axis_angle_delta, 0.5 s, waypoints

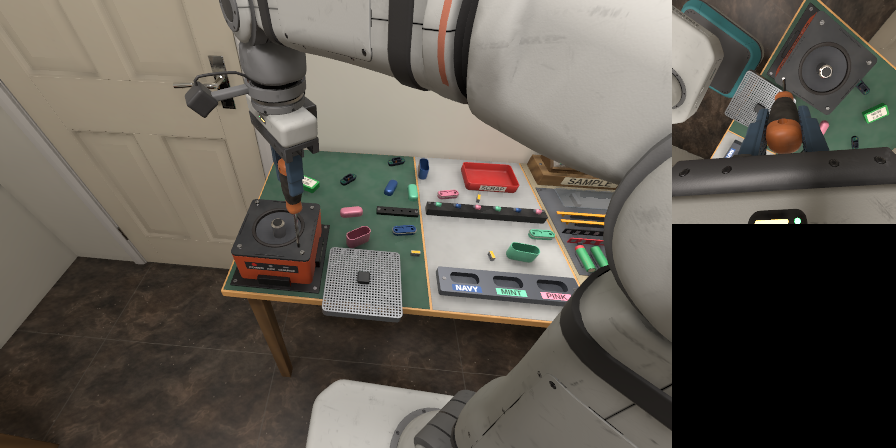R 346 281 283, 0 0 -100, 76 65 0, 31. Base. Head 8 48. Camera 2 161 579, 66 9 -74, 14 -99 0

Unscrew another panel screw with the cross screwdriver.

position: -0.1 -0.8 -0.6; rotation: 0.00 0.00 -1.00 65.5; gripper: 2.2
base: 0.0 0.0 0.0
